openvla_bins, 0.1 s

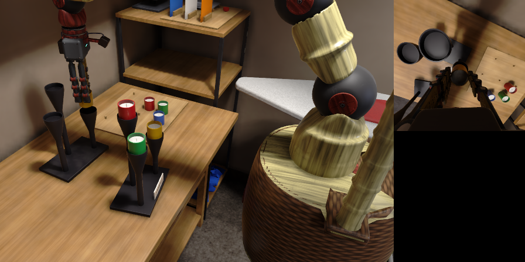R -347 -120 1004, -5 82 57, -3 -57 82, 42. Base. Camera 728, 5 -82 -57

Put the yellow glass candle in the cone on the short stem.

128 128 128 128 128 128 65 128 128 128
